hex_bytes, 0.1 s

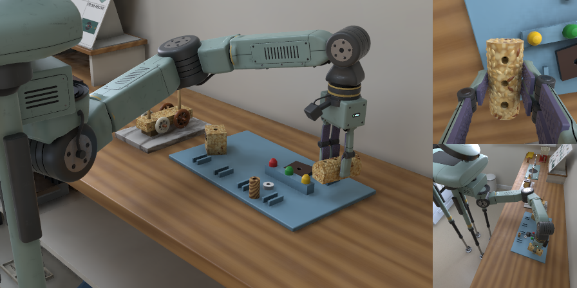R 250 548 1132, 0 100 0, -46 0 89, 40. Base. Camera 632, 0 41 91, 100 -1 0

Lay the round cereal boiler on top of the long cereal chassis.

81D83E7A5801800776B1D800800800
